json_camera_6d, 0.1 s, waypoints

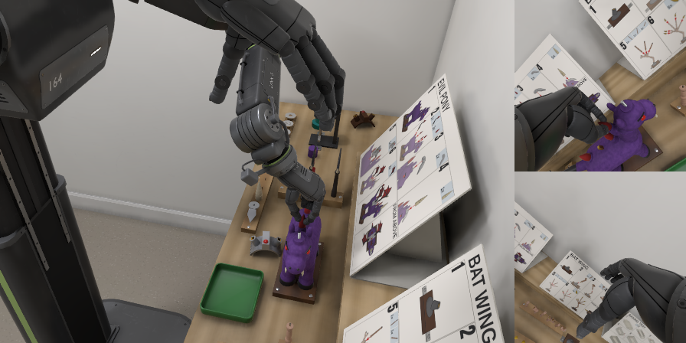R 13 -62 394, -2 79 62, 97 16 -17, 81, tips 13 -10 103, 18 89 104, 3 90 105, -11 90 102, -24 88 86. L 87 89 841, -2 80 60, -97 -15 17, 0, tips 9 -30 103, 14 -45 104, 6 -38 53, -9 -36 48, -18 -35 43. Base. Camera 796, 2 -79 -62
{"right": {"position": [0.013, -0.062, 0.394], "rotation": [0.234, -0.597, 0.767, 0.972, 0.158, -0.173], "gripper": 0.081, "thumb": [0.013, -0.010, 0.103], "index": [0.018, 0.089, 0.104], "middle": [0.003, 0.090, 0.105], "ring": [-0.011, 0.090, 0.102], "little": [-0.024, 0.088, 0.086]}, "left": {"position": [0.087, 0.089, 0.841], "rotation": [-0.229, 0.582, -0.780, -0.973, -0.149, 0.175], "gripper": 0.000, "thumb": [0.009, -0.030, 0.103], "index": [0.014, -0.045, 0.104], "middle": [0.006, -0.038, 0.053], "ring": [-0.009, -0.036, 0.048], "little": [-0.018, -0.035, 0.043]}, "base": [0.000, 0.000, 0.000]}

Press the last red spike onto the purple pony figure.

{"right": {"position": [0.014, -0.063, 0.395], "rotation": [0.234, -0.596, 0.768, 0.972, 0.158, -0.174], "gripper": 0.081, "thumb": [0.013, -0.010, 0.103], "index": [0.018, 0.089, 0.104], "middle": [0.003, 0.090, 0.105], "ring": [-0.011, 0.090, 0.102], "little": [-0.024, 0.088, 0.086]}, "left": {"position": [0.086, 0.098, 0.850], "rotation": [-0.228, 0.570, -0.790, -0.973, -0.150, 0.173], "gripper": 0.000, "thumb": [0.017, -0.055, 0.092], "index": [0.018, -0.023, 0.092], "middle": [0.006, -0.038, 0.054], "ring": [-0.009, -0.036, 0.047], "little": [-0.018, -0.035, 0.044]}, "base": [0.001, -0.001, 0.000]}
